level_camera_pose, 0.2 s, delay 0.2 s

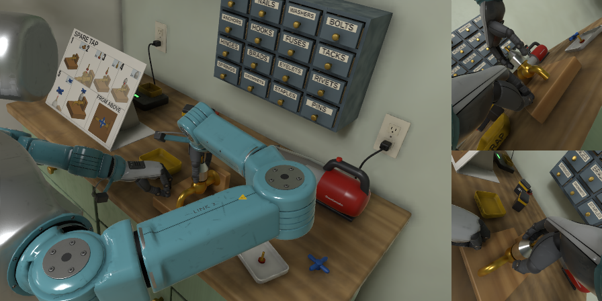R -3 580 781, 0 100 -1, 23 1 97, 51, tips 15 14 124, 24 80 125, 6 80 125. L -93 662 778, 45 88 17, -82 48 -32, 0, tips 14 -47 122, 20 -53 126, 4 -49 125. Base. Camera 713, 6 55 84, 99 -11 0
R499645445500600499523501597051t500500500i500500500m500500500 L477666445545588517418548468000t500500500i500500500m500500500 B500500500

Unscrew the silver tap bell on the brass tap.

R499645446500600500590500543051 L477668445544588517418547468000t503489495i501515494m501505498
